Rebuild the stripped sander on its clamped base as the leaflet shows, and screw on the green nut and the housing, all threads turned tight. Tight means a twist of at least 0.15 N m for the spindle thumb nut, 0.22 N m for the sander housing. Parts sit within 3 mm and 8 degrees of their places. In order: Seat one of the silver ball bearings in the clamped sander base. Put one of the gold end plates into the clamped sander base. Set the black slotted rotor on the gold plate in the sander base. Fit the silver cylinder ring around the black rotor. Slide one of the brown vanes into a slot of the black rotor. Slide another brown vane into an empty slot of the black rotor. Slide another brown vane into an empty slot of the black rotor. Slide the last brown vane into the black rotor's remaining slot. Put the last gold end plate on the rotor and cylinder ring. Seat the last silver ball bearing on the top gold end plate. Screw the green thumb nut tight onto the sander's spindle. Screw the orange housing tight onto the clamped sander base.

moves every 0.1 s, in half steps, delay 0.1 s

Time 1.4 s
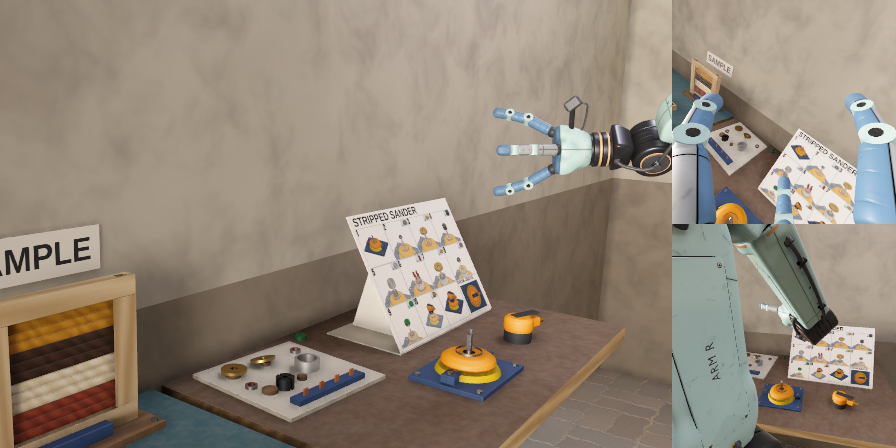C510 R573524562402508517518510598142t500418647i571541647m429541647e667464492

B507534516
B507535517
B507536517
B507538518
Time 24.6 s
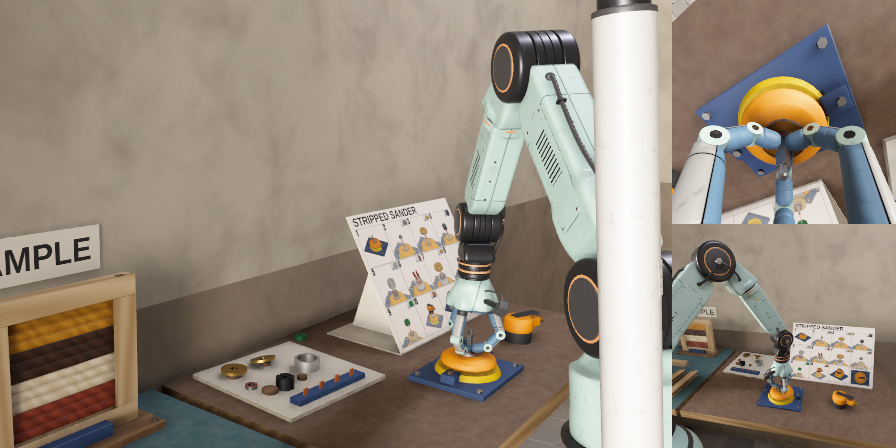C510 R567619564500600500401500511006t500487629i509505627m491505627e571489510

hold
hold
R500534500
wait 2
R500516500t500503501i496498501m504498501
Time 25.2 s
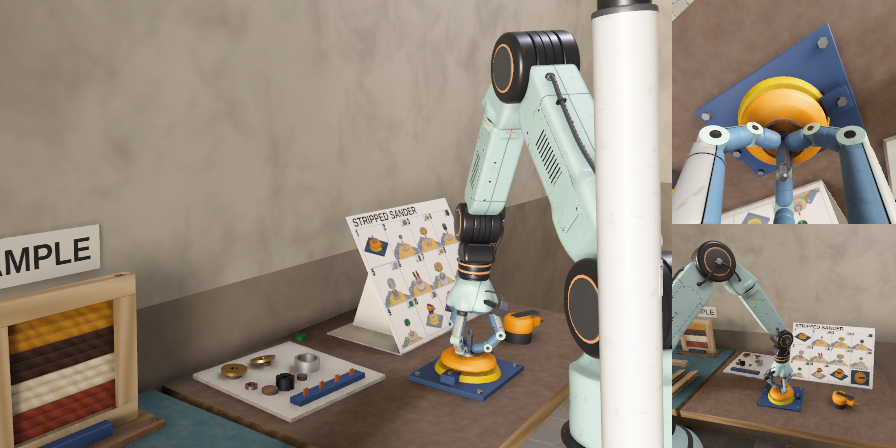C510 R567619564500600500401500511006t500487628i509505626m491505627e571489510

R500502500t500501500i498499500m502499500
R500502500t500499499i501500499m499500499
Rt500496499i503502499m497502499
R500502500t500495500i504503500m496503500
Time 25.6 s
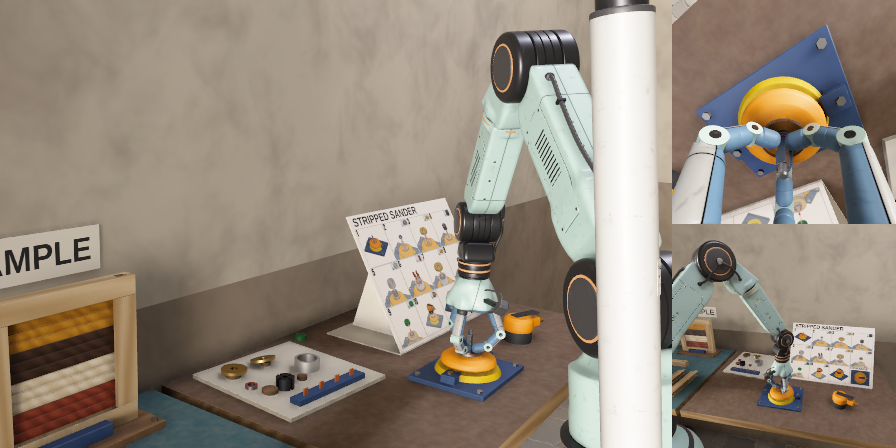C510 R567619564500600499401500511007t500486629i510505627m491505627e571488509

Rt500489502i510506503m489506503
Rt500491503i509506505m489506505
R502498499i508505504
R502490499i505503503
